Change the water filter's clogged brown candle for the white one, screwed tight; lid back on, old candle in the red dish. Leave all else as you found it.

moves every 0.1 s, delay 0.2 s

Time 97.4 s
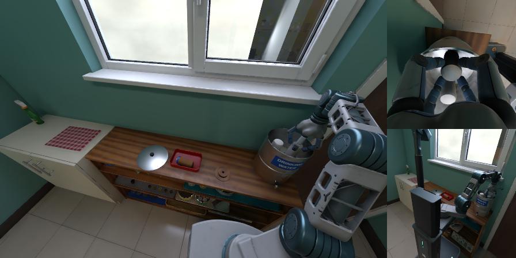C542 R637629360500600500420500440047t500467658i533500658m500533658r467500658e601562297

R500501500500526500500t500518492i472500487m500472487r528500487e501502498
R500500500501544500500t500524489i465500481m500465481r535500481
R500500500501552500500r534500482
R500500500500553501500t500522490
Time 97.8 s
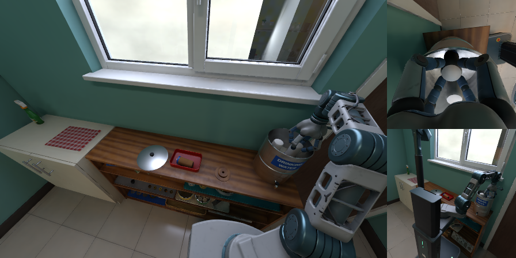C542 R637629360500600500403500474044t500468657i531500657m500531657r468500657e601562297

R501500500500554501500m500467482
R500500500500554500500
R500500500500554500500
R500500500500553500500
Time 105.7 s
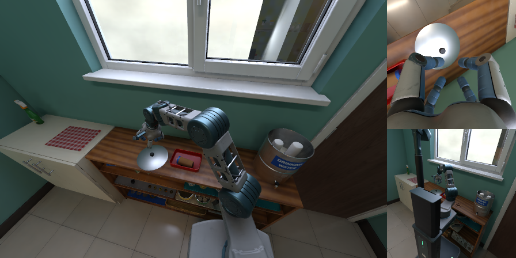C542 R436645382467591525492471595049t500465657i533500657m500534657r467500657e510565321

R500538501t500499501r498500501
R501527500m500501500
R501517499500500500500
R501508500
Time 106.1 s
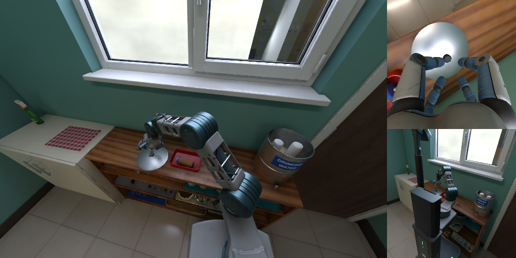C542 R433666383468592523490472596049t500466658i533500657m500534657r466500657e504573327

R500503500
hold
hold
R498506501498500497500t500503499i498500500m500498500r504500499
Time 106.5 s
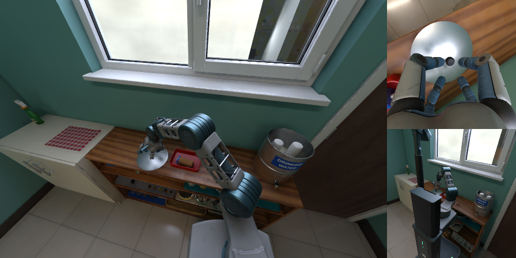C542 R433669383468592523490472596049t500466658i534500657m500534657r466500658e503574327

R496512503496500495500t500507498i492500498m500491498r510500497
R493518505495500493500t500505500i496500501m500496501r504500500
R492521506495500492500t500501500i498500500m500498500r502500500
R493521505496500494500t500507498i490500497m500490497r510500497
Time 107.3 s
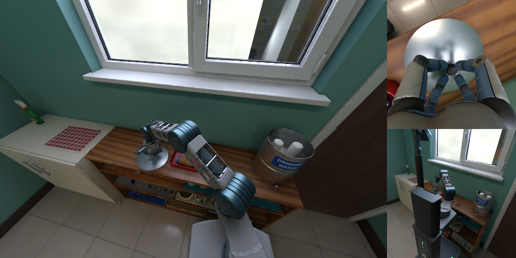C542 R430681385480597514487483598031t500474656i524500655m500524655r476500655e492586333

Rt500508497i486500494m500486494r514500494
R500501500t500500502i505500502m500505502r495500502
Rt500497502i500500501m500500501r499500501
Rt500504498i489500495m500489495r510500495
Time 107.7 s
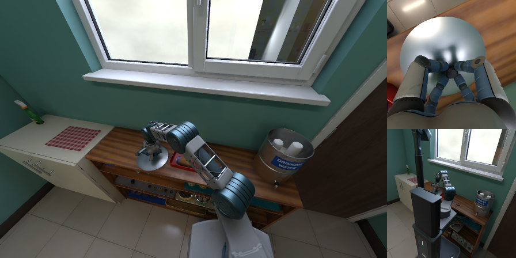C542 R429684386480597514487483598024t500478655i521500655m500521655r479500655e491588334

Rt500512493i477500488m500477488r523500488
R500500500t500514492i476500486m500476486r524500486
R500492500i477500487r522500487
R500484500m500478487r522500488
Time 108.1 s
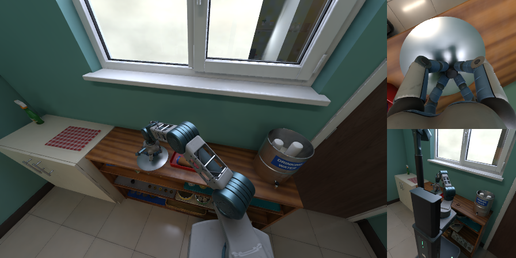C542 R429684386480597514487483598023t500478655i521500655m500520655r480500655e491588334

R500481500t500512494
R501484499
R500491500
hold
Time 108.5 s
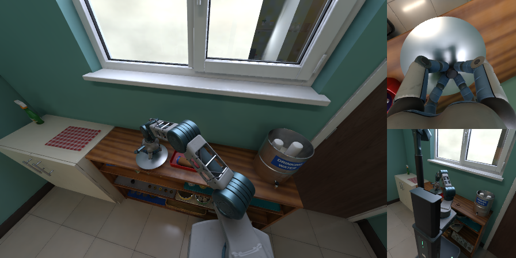C542 R429678386480597514487483598022t500479654i520500655m500520655r480500655e492585333

R500499500
hold
R500497500
R500489500
R500479500
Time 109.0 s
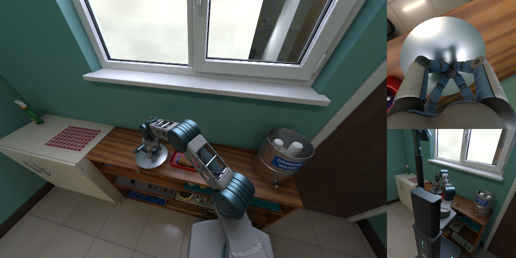C542 R429676385480597514487483598022t500479654i520500655m500520655r480500655e492584333

R501467500
R502458500
R505451499500501500500
R508447499500502500500
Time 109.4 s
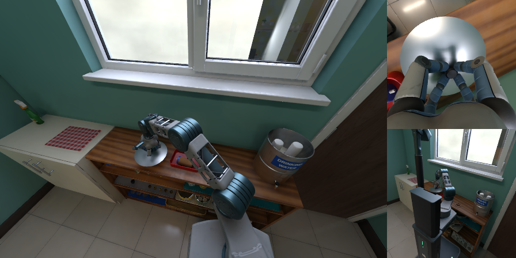C542 R429668386480597514487483598022t500479654i520500655m500520655r480500655e494581331

R512447498500503499500
R516449498500504499500
R522451498500505500500i478499487r522499487
R529453497500507500500i478499487r522499487
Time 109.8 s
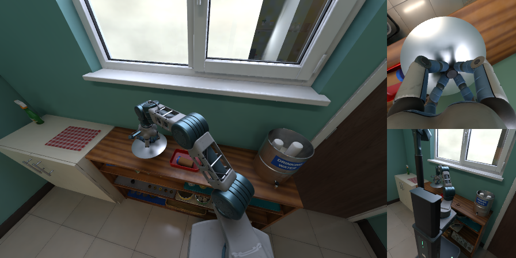C542 R433646385481597515490483598022t500479654i520500655m500520655r480500655e498573327

R535458496499508500500i478499487r522499487
R538463495499509500500i478499488r522499488
R543469495500510499500i478498488r522498488
R547474495500511499500i478498488r522498488
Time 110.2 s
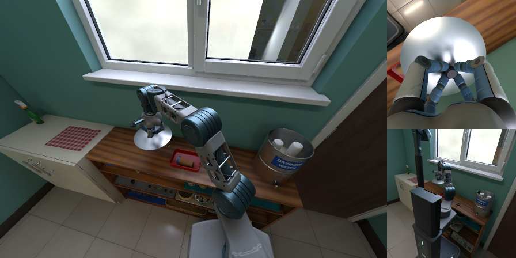C542 R444626384482597517499483598022t500479654i520500655m500520655r480500655e508564322

R550480494499512500500i478498487r522498487
R552485494499512500500i478498487r522498487e536489484
R553489494500512499500i478498487r522498487e536491483
R553493493500513499500i478498488r522498488e533491481
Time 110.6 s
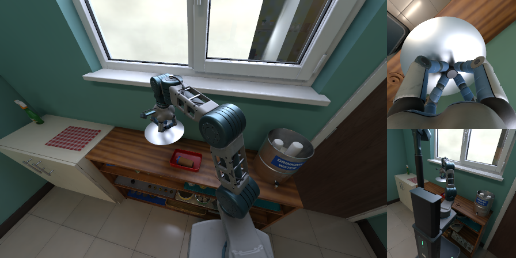C542 R467614381485597520517483597022t500479654i520500655m500520655r480500655e526556313

R553497493499513500500i478498488r522498488
R554499494499513500500i478498487r522498487
R554499494500513499500i478498487r522498487
R553499494500512499500i478498487r523498487
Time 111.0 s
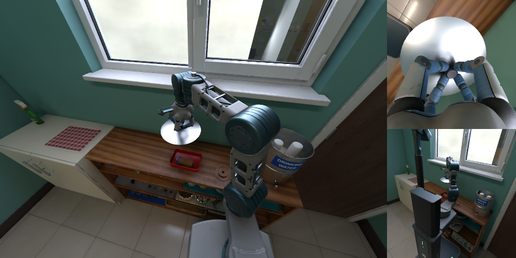C542 R487612379489597522533483593022t500479654i520500655m500520655r480500655e537553307

R553500494499512499500i478498487r523498487
R554500494499513500500i478498487r523498487
R553500494500513500500i478498487r523498487
R553499493500513499500i478498487r523498487
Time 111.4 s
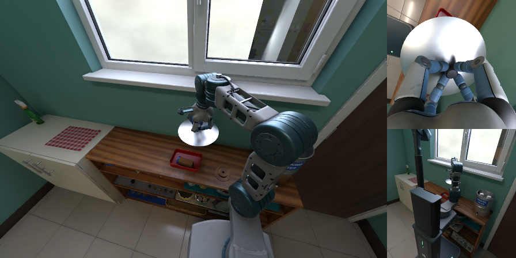C542 R511612376493597524550483585022t500479654i520500655m500520655r480500655e549552298

R553500494500512499500i478497488r523497487
R553500494499512500500i478497488r523497487
R554500494499513500500i478497488r523497487
R554499494500513499500i478497488r523497487
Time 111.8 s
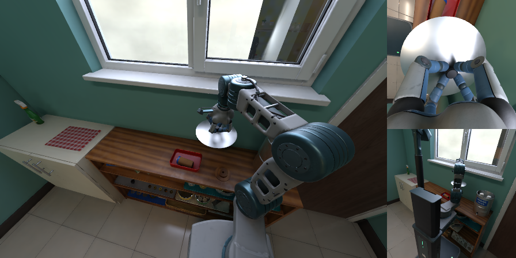C542 R537612373498597525567483572022t500479654i520500655m500520655r480500655e560552287

R553500494500513499500i478497488r523497487
R553499494500513500500i478497488r523497487
R553500494500513500500i478497488r523497487
R553500494500512499500i478497488r523497487e511500496
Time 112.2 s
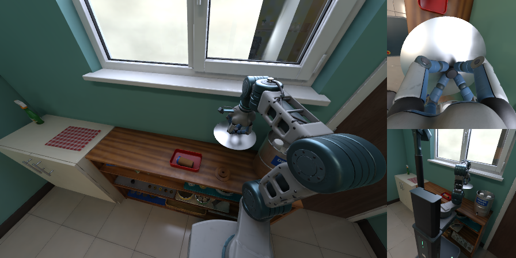C542 R560612370503597524580483558022t500479654i520500655m500520655r480500655e564552282

R553500494500512499500i478497488r523497487
R554499494500513500500i478497488r523497487
R553499494500513500500i478497488m500479488r523497487
R553500494500513499500i478497488r523497487
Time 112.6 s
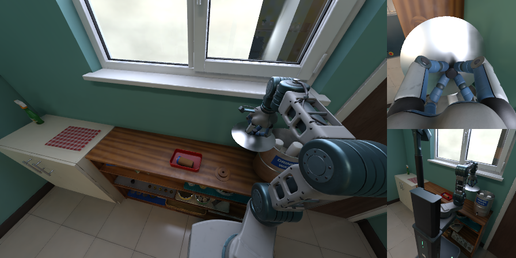C542 R584612367507597523589483542022t500479654i520500655m500520655r480500655e568552282

R553500493500513499500i478497488r523497487
R553499494500512500500i478497488r523497487
R550500494500512500500i478497487r523497487
R545501495500511499500i478497487r523497487
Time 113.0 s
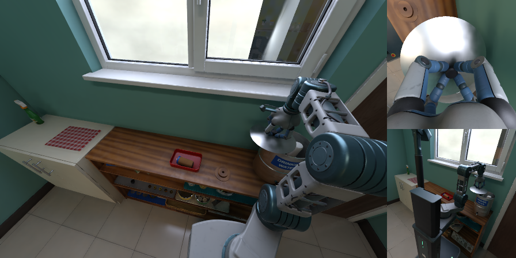C542 R604612365511597521595483526022t500479654i520500655m500520655r480500655e572552284

R533505497500508499500i478497488r523497487
R520509498500505499500i478496487r523497486
R509511499i478496487r523496486
R502510499i478496487r523496486
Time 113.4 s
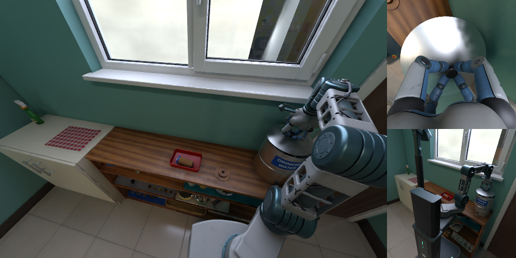C542 R623613363514597519598484512022t500479654i520500655m500520655r480500655e578552288

R499509500501500500500i478496487r523496486
R499507500i478496487r523496486
R500504500i478496487r523496487
Ri478496487r523496487
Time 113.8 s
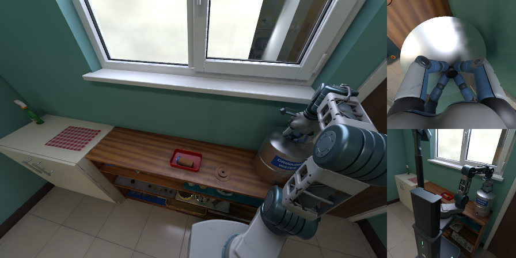C542 R626618362515597519598483509022t500479654i520500655m500520655r480500654e579552288

Ri478496487r523496487
Ri478496487r523496487
Rt500509496i483497491m500484492r517497491
R499502500t500503499i494499498m500494498r506499498
R499500500t500499500i501500500m500501500r499500500
Rt500497500i503500500m500503500r497500500
R499499500t500500499i500500499m500500499r500500499
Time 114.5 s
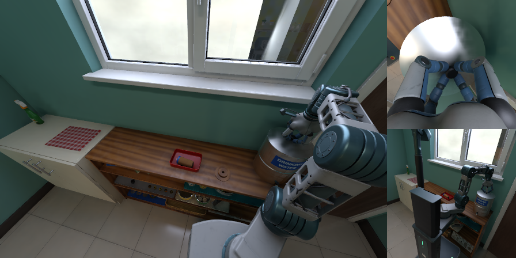C542 R626618363515597519598483509023t500478654i521500655m500520655r480500655e579552288

R499491500t500499500i501500500m500501500r499500500
R499481499t500494500i507500500m500508500r493500500
R496471495501500499500t500482503i519500502m500520502r479500502
R492467490502500498500t500491502i510500501m500511501r488500502
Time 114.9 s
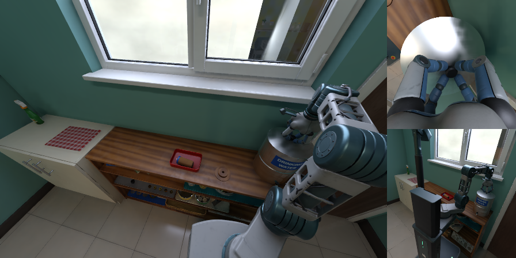C542 R625616362515597519598483509027t500476654i523500655m500522655r477500655e578552288

R483470478504500497500t500483502i517500501m500518501r482500502
R474476468506500495500t500493501i507500501m500507501r493500501e474502454
R470481463508500493500t500483501i518500501m500517501r483500501
R471485463508500493500t500495500i506500500m500506500r494500500
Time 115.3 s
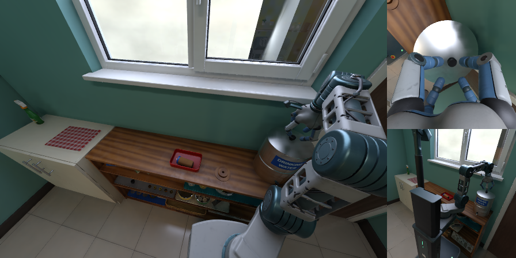C542 R622604357518596523598480509056t500463657i537500657m500537657r462500657e573552281

R475489468507500494500t500487500i514500500m500514500r487500500
R479491473505500495500t500496500i505500500m500505500r495500500
R484493480503501497500t500491500i510500500m500509500r491500500
R488496486502500498500i506500500r494500500
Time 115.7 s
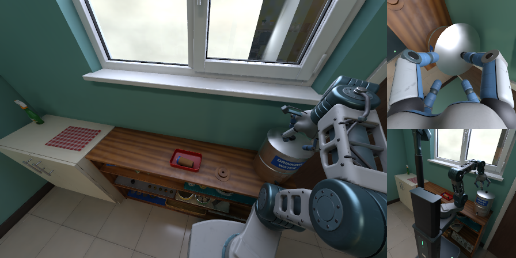C542 R610597343527590535595469506082t500449657i550500657m500550657r450500657e560558260

R495498493501500499500m500505500
hold
hold
hold
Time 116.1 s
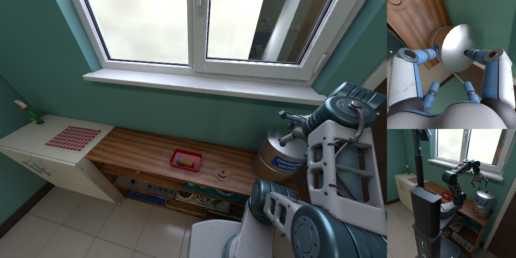C542 R605594336531587539594465504098t500441657i559500657m500558657r442500657e553564254

hold
hold
hold
hold
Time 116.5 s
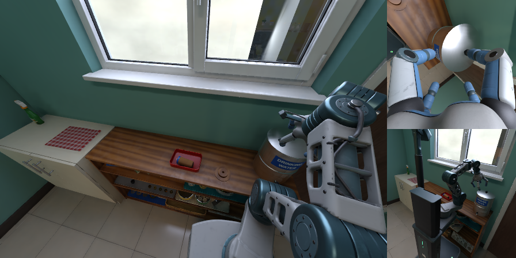C542 R605594336531587538594465504100t500441657i559500657m500559657r441500657e552563255

hold
hold
hold
hold
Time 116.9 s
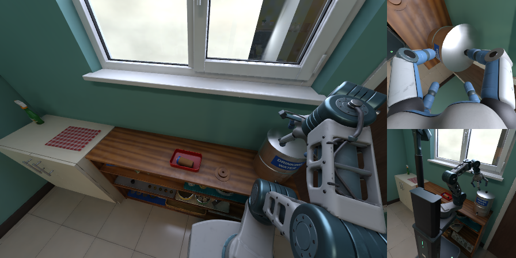C542 R605594336531587538594465504100t500441657i559500657m500559657r441500657e552563255

hold
hold
hold
hold
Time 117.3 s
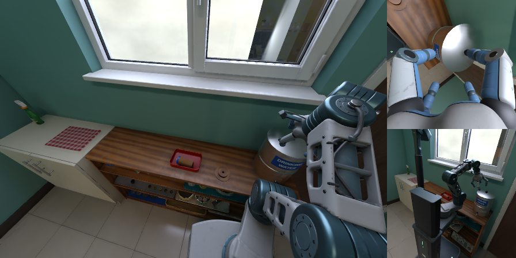C542 R605594336531587538594465504100t500441657i559500657m500559657r441500657e552563255

done
